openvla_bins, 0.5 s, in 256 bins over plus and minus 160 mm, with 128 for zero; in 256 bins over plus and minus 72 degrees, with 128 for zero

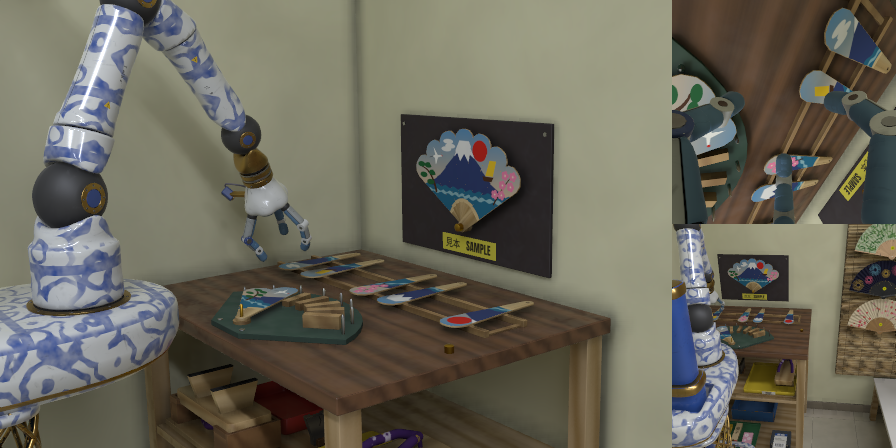R -106 37 1782, 28 80 53, 81 -49 32, 82, tips 0 -49 146, 43 25 147, -42 24 147. Base. Camera 473, -3 -98 -19

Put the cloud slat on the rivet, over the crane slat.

130 120 194 105 64 92 146 128 128 128 128 128 128 128 128 128 128 128 128
